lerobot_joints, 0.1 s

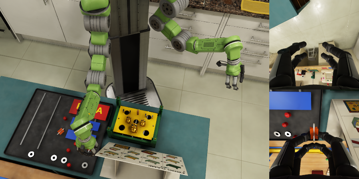R joints 23 12 42 58 132 130 47, 563 -408 126, 13 -7 -99, 47 88 0, 5, tips 19 -11 145, 18 10 146, -18 6 144, -18 -5 144. L joints 31 -24 84 70 133 131 49, 479 431 256, 37 22 -90, -60 80 -5, 43, tips 18 30 146, 18 -29 146, -18 -30 146, -18 29 146. Torso joints 721. Base. Camera 980 -287 1363, -49 15 -86, 30 96 0
{"right_j1.pos": 23.3, "right_j2.pos": 11.9, "right_j3.pos": 42.4, "right_j4.pos": 57.9, "right_j5.pos": 132.2, "right_j6.pos": 130.3, "right_j7.pos": 47.5, "right_grip.pos": 4, "right_thumb_x.pos": 18.8, "right_thumb_y.pos": -10.5, "right_thumb_z.pos": 145.4, "right_index_x.pos": 18.4, "right_index_y.pos": 10.4, "right_index_z.pos": 145.6, "right_middle_x.pos": -18.4, "right_middle_y.pos": 5.9, "right_middle_z.pos": 143.5, "right_ring_x.pos": -18.4, "right_ring_y.pos": -5.3, "right_ring_z.pos": 143.8, "left_j1.pos": 30.6, "left_j2.pos": -24.2, "left_j3.pos": 83.6, "left_j4.pos": 69.7, "left_j5.pos": 132.8, "left_j6.pos": 130.6, "left_j7.pos": 49.4, "left_grip.pos": 34, "left_thumb_x.pos": 18.5, "left_thumb_y.pos": 29.8, "left_thumb_z.pos": 146.4, "left_index_x.pos": 18.4, "left_index_y.pos": -29.4, "left_index_z.pos": 146.4, "left_middle_x.pos": -18.4, "left_middle_y.pos": -29.5, "left_middle_z.pos": 146.4, "left_ring_x.pos": -18.4, "left_ring_y.pos": 29.3, "left_ring_z.pos": 146.1, "t1.pos": 721.3, "forward.pos": 0.0, "left.pos": 0.0, "turn_left.pos": 0.0}

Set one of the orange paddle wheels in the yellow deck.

{"right_j1.pos": 20.9, "right_j2.pos": 7.8, "right_j3.pos": 54.8, "right_j4.pos": 56.2, "right_j5.pos": 123.0, "right_j6.pos": 143.9, "right_j7.pos": 34.3, "right_grip.pos": 0, "right_thumb_x.pos": 18.8, "right_thumb_y.pos": 0.9, "right_thumb_z.pos": 140.6, "right_index_x.pos": 18.4, "right_index_y.pos": -6.3, "right_index_z.pos": 138.2, "right_middle_x.pos": -18.4, "right_middle_y.pos": -5.8, "right_middle_z.pos": 137.6, "right_ring_x.pos": -18.4, "right_ring_y.pos": 6.6, "right_ring_z.pos": 137.8, "left_j1.pos": 30.6, "left_j2.pos": -24.1, "left_j3.pos": 83.5, "left_j4.pos": 69.7, "left_j5.pos": 132.8, "left_j6.pos": 130.6, "left_j7.pos": 49.4, "left_grip.pos": 34, "left_thumb_x.pos": 18.4, "left_thumb_y.pos": 29.0, "left_thumb_z.pos": 146.3, "left_index_x.pos": 18.4, "left_index_y.pos": -29.5, "left_index_z.pos": 146.4, "left_middle_x.pos": -18.4, "left_middle_y.pos": -29.7, "left_middle_z.pos": 146.4, "left_ring_x.pos": -18.4, "left_ring_y.pos": 29.4, "left_ring_z.pos": 146.1, "t1.pos": 721.2, "forward.pos": 0.0, "left.pos": 0.0, "turn_left.pos": 0.0}
